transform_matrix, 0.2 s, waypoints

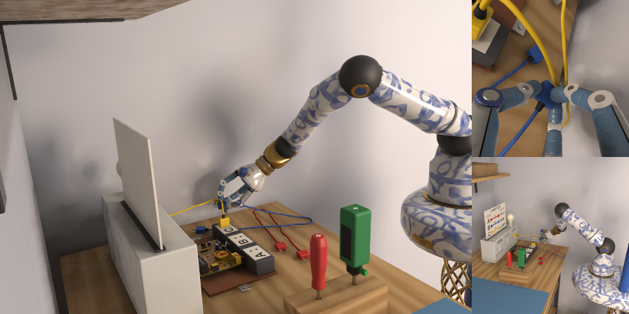R 564 -388 77, 72 -31 -62, -11 -93 34, 17, tips 0 -21 147, 7 5 142, -14 16 146. Base. Camera 1015 659 520, -42 -87 -26, -89 45 -6
matrix: 0.690 -0.106 0.717 0.564 0.181 -0.933 -0.311 -0.388 0.701 0.344 -0.624 0.077; gripper: 0.017; thumb: 0.000 -0.021 0.147; index: 0.007 0.005 0.142; middle: -0.014 0.016 0.146
base: 0.000 0.000 0.000

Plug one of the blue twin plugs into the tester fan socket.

matrix: 0.659 -0.099 0.745 0.542 0.088 -0.974 -0.208 -0.378 0.747 0.203 -0.634 0.089; gripper: 0.001; thumb: 0.000 -0.008 0.142; index: 0.003 0.002 0.140; middle: -0.003 0.002 0.139
